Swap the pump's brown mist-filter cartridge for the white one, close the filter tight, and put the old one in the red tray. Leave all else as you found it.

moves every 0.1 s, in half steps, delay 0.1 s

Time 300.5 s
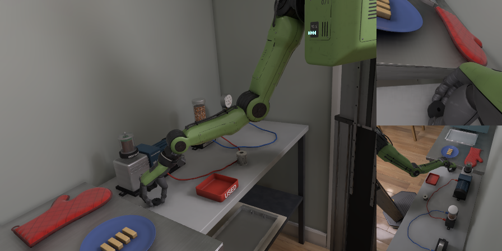C518 R455634463500600500401500484025t514526624i524565626m506566625r490543556e547569488

R498496501500500500500t500497500i499503500m500503500
R498486501t500496500i500504500m500504500
R497442502500502500500t500489500i500512500m500512500r500498504
R496398505500506500500t501483500i500519500m500518500r500499505
R492376514500510500500t501481500i500521500m500521500r500499505
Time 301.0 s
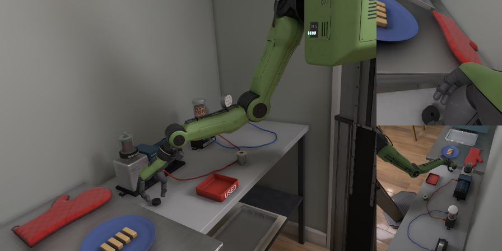C518 R454626463500600500401500486042t514518625i523575626m507575626r490542558e548569489

R484374525500514500500r500499506
R474378536500518500500
R468380544500520500500r500499504
R463386551502524499500
R456392560502528499500
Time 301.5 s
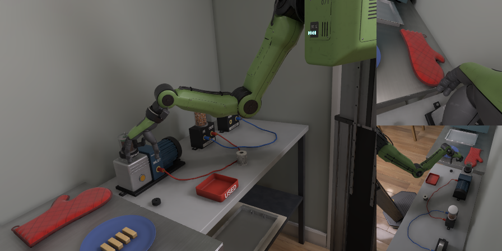C518 R449593472499600500400499501076t515501624i523592626m506593626r490540565e542566495

R448404574500530500500
R442424584500532500500
R437464591500532500500
R438504589500526500500
R461538557500514500500
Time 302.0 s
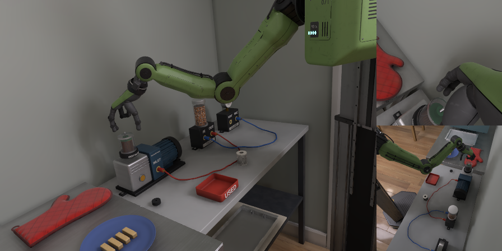C518 R434574493500600500404500529076t515501624i523592626m506593626r490540566e526553502

R487556521500502500500
R502554503
R504540500
R502522499501498502500
R500508500
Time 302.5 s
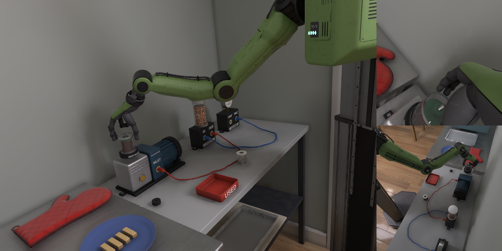C518 R431586498500600500405500532076t515501624i523592626m506593626r490540566e525552504

hold
hold
Rt500504500i500497500m500496500
Rt500512500i500490500m500488500
Ri500490500
Rt500511500i500490500m500489500
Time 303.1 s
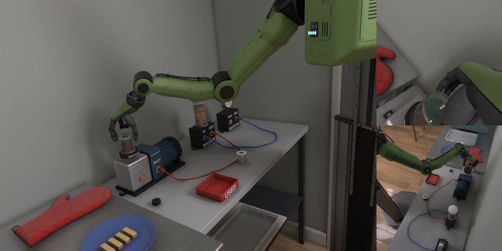C518 R431586498500600500405500531063t515508625i523586626m506585626r490540566e526552505

Rt500503500i500496500
Rt500498500i500496500m500499500
Rt500503499i500499499m500498499
Rt500511499i500496499m500495498r500500498
Rt501519498i500494499m500493498r500500497
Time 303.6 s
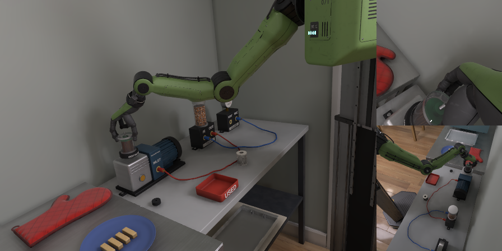C518 R431586498500600500405500531054t515511624i524580625m506580625r490540566e526552505

Ri499493499m500492498
R500498500t501518497i499491499m500490498r500500497
R500486500r500500497
R500472500500502500500
R499454498r500501497
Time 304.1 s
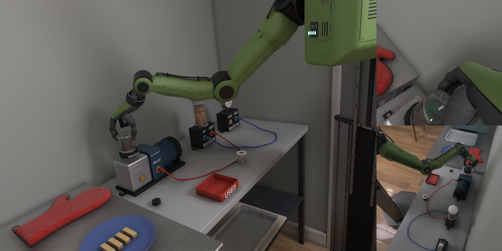C518 R431585498500600500405500532051t516513624i524580625m507579625r490540561e526552505

R499438498500504500500
R500414500500504500500
R506400494t500518498r500501497
R533420465503488498500
R561458433507474496500
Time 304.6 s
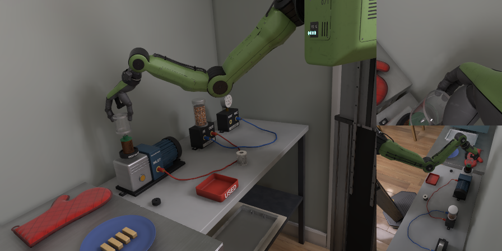C518 R432564497499600500406499533051t515513624i524580625m507579625r490542557e521547505

R579496416507466496500
R581518412503464498500
R580540415500464500500
R578554419498466501500
R574564420495468503500
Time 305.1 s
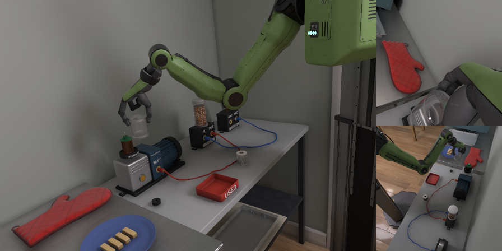C518 R452567476499600504400499503051t515513624i524580625m507579625r490542556e531558497

R571568422493470504500
R569576428492474502500
R565580433494476501500
R558588437495478499500
R554592441494480497500
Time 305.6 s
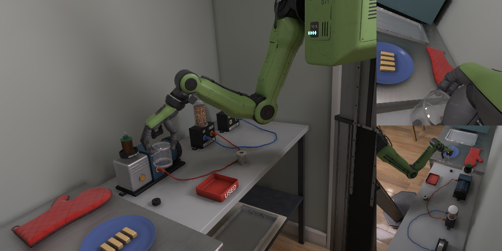C518 R470587456496600499403496477051t515513624i524580625m507579625r490542556e553571488

R546600448497482495500
R540602457500484496500
R529596470502486496500
R517584481503488498500
R507566492503492501500
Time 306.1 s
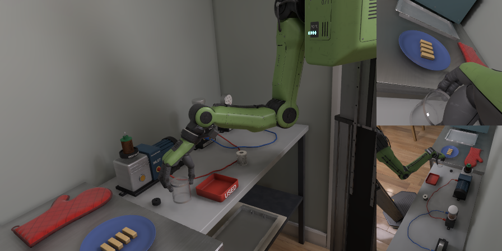C518 R480613445500600498407500463051t515513624i524580625m507579625r490542556e569576482

R502550496503496501500
R502536499
R500524500
R500512500
hold
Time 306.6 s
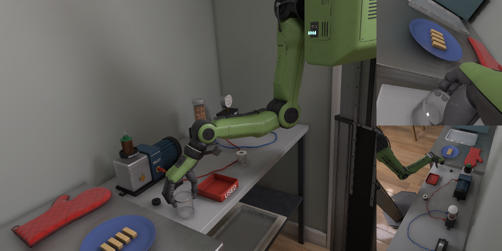C518 R481624445500600500408500460051t515513624i524580625m507579625r490542556e570576482

Rt502518497r500501500
hold
Rt501514499i499493500m500493499
Rt500505500i500498500m500498500
Rt499499500i500501500m500501500r500499500
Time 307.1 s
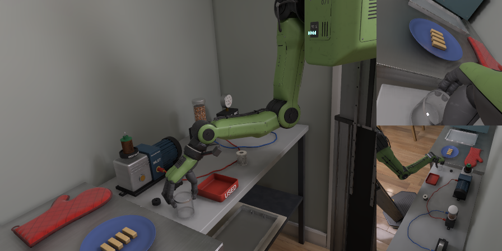C518 R480624445500600500408500460052t516513624i524580625m507580625r490543556e570576482

Rt499498500i500502500m500502500
Rt500497500i500503500m500503500
R500496500t500496500i500504500m500504500
R500486500t500494500i500506500m500506500r500499504
R498448501496506500500m500505500r500499505
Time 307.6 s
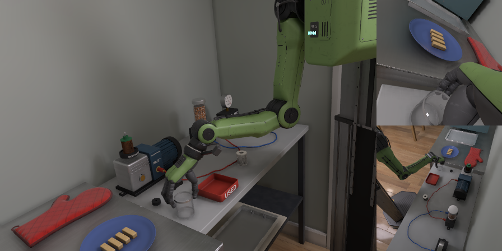C518 R480623445500600500408500460060t515509624i524584625m507584625r490542556e570576482

R499416503493510500500t500497500r500499505
R501436502496506500500r500499506
R500478500498502501500r500499505
hold
hold
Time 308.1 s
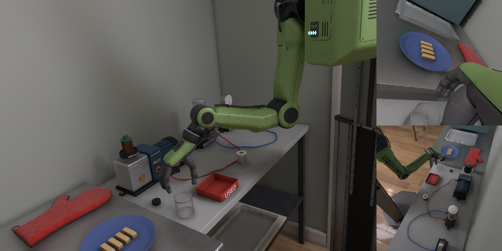C518 R480611445499600496407498465068t515505624i524588625m507588625r490540565e570576481

Rr500500501
hold
R492476509500504500500t500508500i500492500m500492500
R475434528499512503500t500512500i500488500m500488500
R457410545500516504500t500512500i500488500m500488500
R445410557503518505500t500511500i500488500m500488500
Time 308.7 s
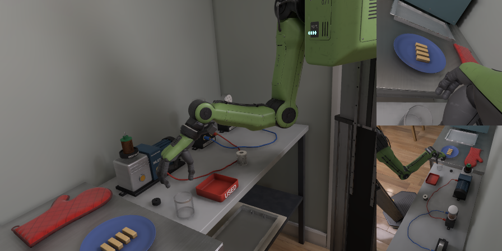C518 R478605447498600496405497468056t515511625i524581625m507581625r490540566e568575483

R438420565506520503500t500510500i500488500m500489500
R432428571507524500500t500509500i500495500m500495500
R429436573508526498500t500503500i500495500m500495500
R426442577507528496500t500504500i500498500
R422448581507530496500t500502499m500498499
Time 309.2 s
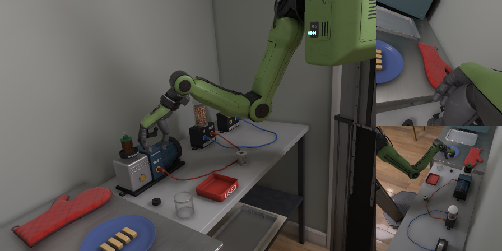C518 R461584465496600501401497488028t515525625i524568625m507568625r490540566e548569493

R420456585504532495500t500509498i499495499m499496499r500500498
R420468585501534497500t500502500i500500499m499500500r500501500
R419478588498536501500i500501500m500501501r500500501
R426496584497534502500r500500501
R439516570495528503500
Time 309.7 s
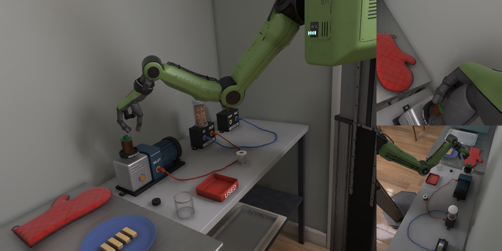C518 R440573487501600503402500519021t515529624i523565625m506565625r490541566e528555501

R460532546495518503500
R482542522
R499542505
R503536501
R502522499501498502500
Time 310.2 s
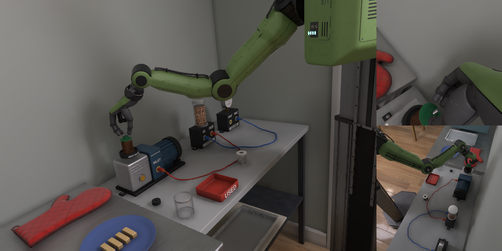C518 R431581498500600500405500533023t515528624i524566625m506566626r490540566e525551505

hold
hold
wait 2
Rt500506500i500495500m500495500
R500502500
Ri500495500m500494500
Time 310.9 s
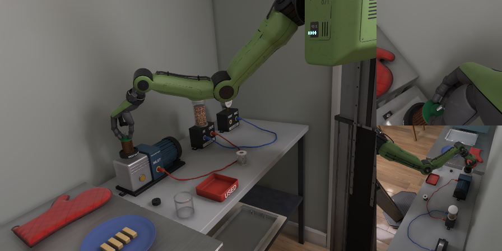C518 R431584498499600500405499532021t515529625i524565625m506565626r490540566e526552505

Rt500506500i500495500m500494500
Rt500504499i500498499m500498499
R500504500t501510496i499496498m500496497r500500498
Rt501517494i499494497m499493496r500500497
Rt502518494i499493498
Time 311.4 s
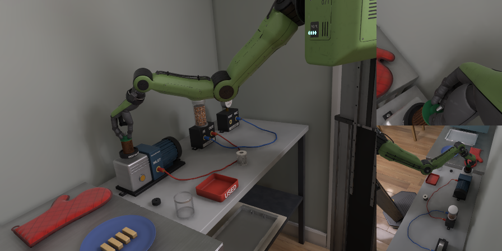C518 R431584498500600500405500532014t515532625i524561625m506561625r490540566e525552505

Ri499492498r500500497
Rm500492497r500500497
R500494500t501515495
R500482500r500500497
R498462501500502500500
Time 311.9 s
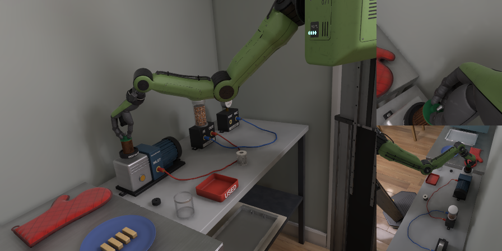C518 R431584498500600500405500532011t515534624i524560625m506561625r490540561e525552505

R500442500500504500500
R521442488501498497500r500501497
R558460469506490494500
R584498457507482492500
R589542454505480493500i498492497r500501499
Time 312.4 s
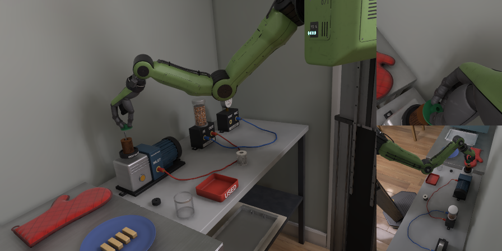C518 R436572495501600502405501530011t515534624i524560625m506561625r490541557e525552505

R582578458502480496500
R569600463502480499500
R557608470498480501500
R549612472497482502500
R543616478495486503500
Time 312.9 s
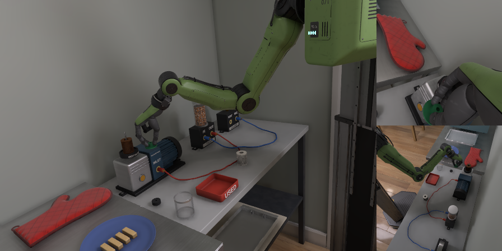C518 R456592485503600505401503512011t515534624i524560625m506561625r490542556e545567505

R536620482495488503500
R525616488495490503500
R516602491495494503500
R509582495497496502500
R503562498
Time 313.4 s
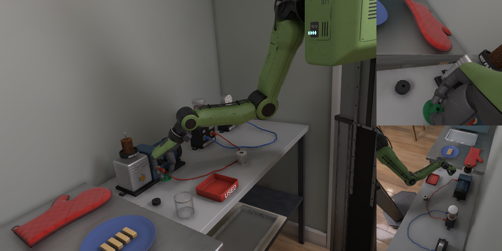C518 R465622481500600501400500501011t515534624i524560625m506561625r490542556e559573503

R500544500500498500500
R500530500
R500520500
R500508500500500500500
R500502500
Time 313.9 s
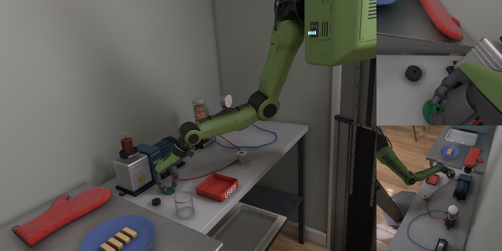C518 R465634481500600500400500499011t515534624i524560625m506560625r490542556e559573502

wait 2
Rt501508498i499496499m500496499
Rt501500500i500499500m500499500
R498498501t500498500i500502500m500501500
R498486501t500497500i500503500m500503500
R497446502500502500500t500497500i500504500m500504500
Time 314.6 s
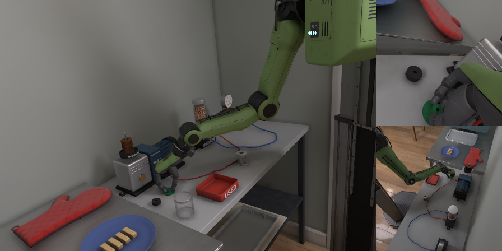C518 R465634480500600500400500499014t515532625i524561625m506561626r490542556e559573502

R495404503502504499500t500492500i500508500m500508500r500499502
R488380507503506498500t500485500i500515500m500515500r500499505
R478376510505510497500t500482500i500518500m500518500r500498506
R467378514505512497500r500499506
R457382518505514497500r500500505
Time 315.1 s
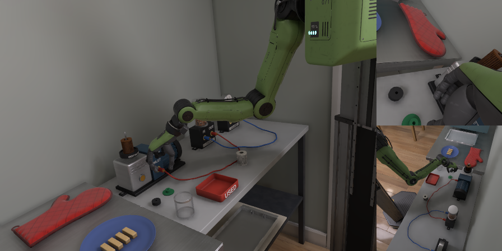C518 R462609482501600503400501505044t515518625i524577625m506577626r490541560e555571504

R448386523504516495500
R442390528502518496500r500500502
R430400535500520500500
R420418541497522502500
R409460550494522506500
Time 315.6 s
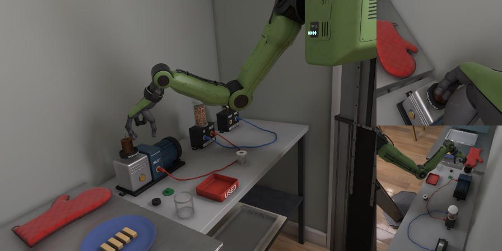C518 R448580489504600504402503520058t515511624i524583625m506583626r490540566e534560504

R409504550493520508500
R443548533
R480572514498500504500
R501570502501496502500
R504552500501496502500
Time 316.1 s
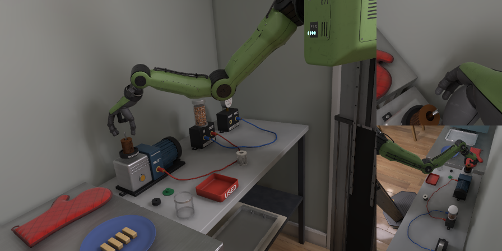C518 R430583498501600500405501532058t515511624i524583625m506583626r490540566e524551504

R502528499
R500510500
hold
hold
Rt500504500i500496500m500496500
Rt500512500i500488500m500488500
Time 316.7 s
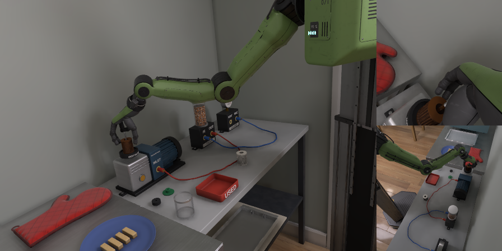C518 R431590498500600500405500531058t515511624i524583625m506583626r490540566e526552504

Rt500512500i500488500m500488500
Rt500511500i500489500m500489500
Rt500506499i499497500m500497499
Rt501518495i499494498m500493496r500500497
Rt503530490i498488496m500487494
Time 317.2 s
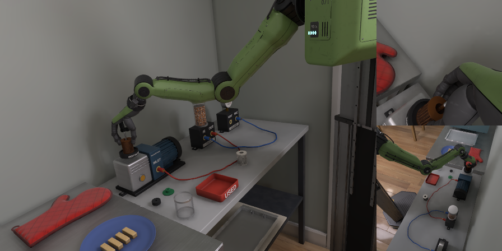C518 R431590498500600500405500531036t515520625i524571626m506572626r490540566e526552504

Rt503533489i498486496m500485494r500500497
Rt503534488i498483495m499483494r500500497
R500490500
R500482500i498483496r500500497
R498474501r500501497
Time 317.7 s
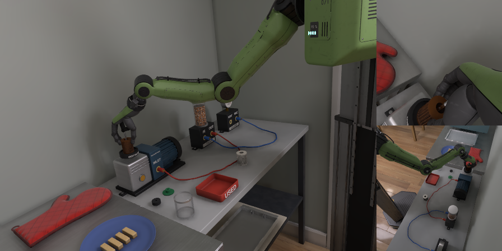C518 R431589498500600500405500531033t515523624i524571625m505571625r490540561e526553504

R500468500500502500500
R502468499t503532489r500501498
R502476499500502500500t502530490i498484496m501484495r500501498
R500486500t502529491i498485496m501485495
R500496500t502528491i498486496r500501499
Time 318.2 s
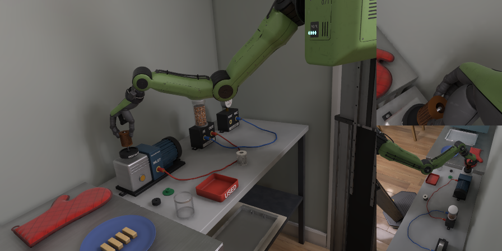C518 R431582498500600500405500532033t515523624i524571625m506571625r490542557e525551505

Rt502526492m499486495r500501499
Rt502525493i498487497
R502496499m499487496
R500476500500502500500
R500454500
R499430498500502500500t502526492m501486496
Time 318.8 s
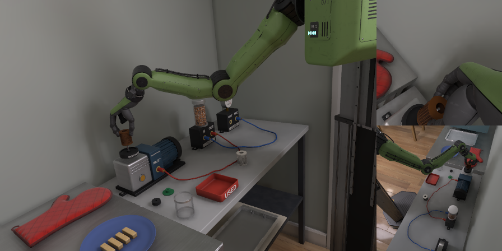C518 R431580498500600500405500533034t515522624i523571625m505571625r490543556e524551505

R510420497500504500500t502528491i499486496m501486495
R548436484500502500500
R593468470t502529491i498485496m499485495
R617498463501496497500
R622516460499492498500
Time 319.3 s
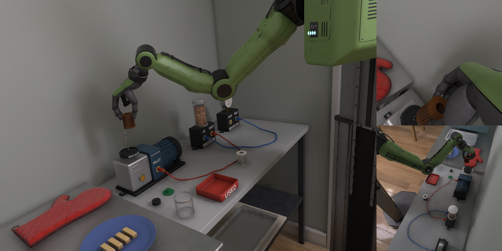C518 R440564495499600500406499534033t515522624i524570625m507571625r490543556e526552506

R620534459499486498500
R617546458499482498500
R613554460499476498500
R611560460499474498500
R607568462501470497500
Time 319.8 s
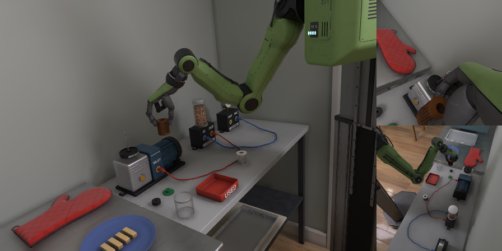C518 R472573485499600500402499521033t515522624i524570625m505571625r490543556e549568509

R602574465499468498500
R596582466499468498500
R589588467499468498500
R580594470499472498500
R567598476499476498500t502528491i498486496m500486495
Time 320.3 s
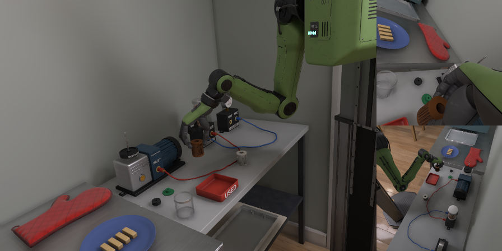C518 R498594475500600500400500492033t515522624i524570625m505571625r490543556e582576508

R541592483500484500500
R520578491500492500500
R507546496500496500500
hold
hold
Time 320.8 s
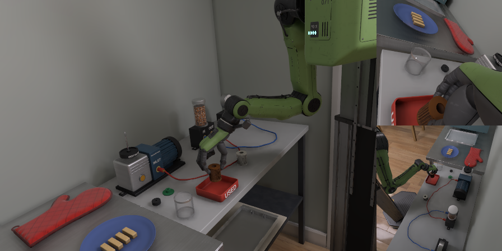C518 R508615472500600500402500479033t514522624i523570625m505571625r490543556e599576506

hold
hold
hold
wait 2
R499520498
R499540498
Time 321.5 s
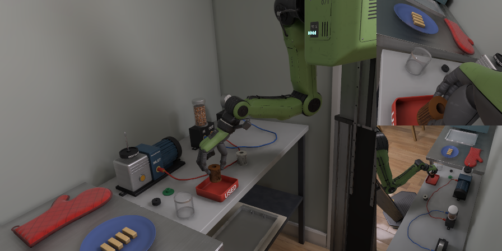C518 R508615472500600500402500479033t514522624i523570625m505571625r490543556e599576506

R500544500500498500500
R500536500
R502528499
R502522499
R500512500
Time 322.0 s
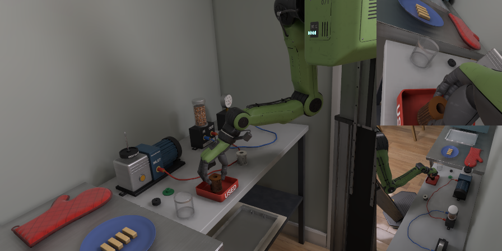C518 R508625472500600500403500478033t514522624i523570625m505571625r490543556e599576505

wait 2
Rt502522494i499489497m500489496
Rt501508499i500496499m500496499
Rt500499500i500501500m500501500
R500498500t500498500i500502500m500502500
R501496502t500497500i499503500m500503500
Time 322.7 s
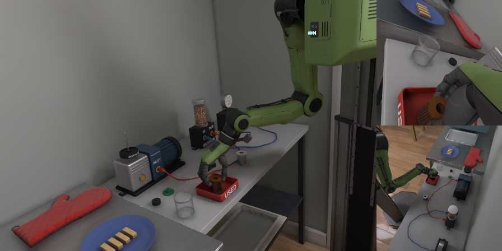C518 R508626472500600500403500478036t515521624i524571625m505572625r490543556e600576505

R502488503498502504500t500497500i500504500m500504500
R510458513491510508500t500490500i500511500m500511500r500498504
R520430528485518513500i500509500m501509500r500497506
R537436557488518511500t500494500r500498508
R553460585494514506500i500502500
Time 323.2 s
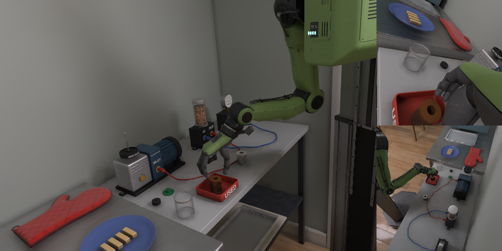C518 R510617474494600494401493485055t514512624i524581625m506582625r490541559e604573512

R561478599499508498500r500500504
R562486600505504493500t501500500
R559494600511500487500
R558498598513498483500r500500501
R556504594516500479500
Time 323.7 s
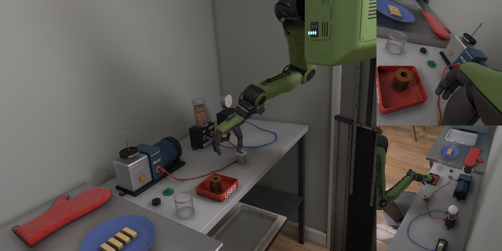C518 R526611499496600496400496492058t515510624i524583625m506584625r490540565e609551550

R551510586515500478500
R540522565509498483500
R526530541501494490500
R514522520498494497500
hold
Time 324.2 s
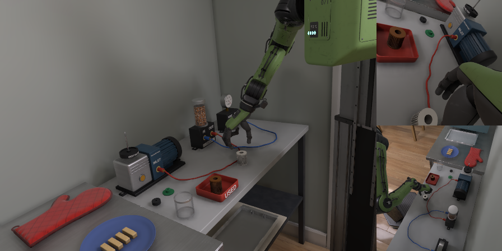C518 R538615519512599504401512489058t515510624i524583625m506584625r490540566e597526570

R500500500500500500500
hold
R500502500500496500500
R500518500496474505500
R503534501493454511500
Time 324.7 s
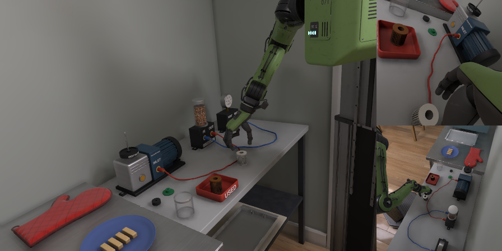C518 R539617520511599503402512484058t515510624i524583625m506584625r490540566e597525570

R503540501493458516500
R504538502493476516500
R501534502494498510500
R500528500498510504500
R499516498500510500500
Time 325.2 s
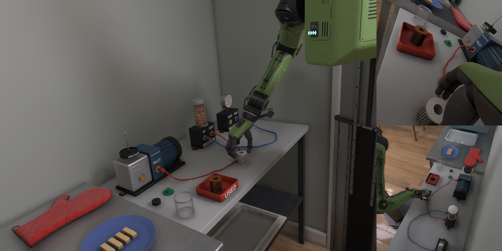C518 R539627520500600499407499463058t515510624i524583625m506584625r490540566e604530566

hold
hold
R500500500
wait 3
R502502499
hold
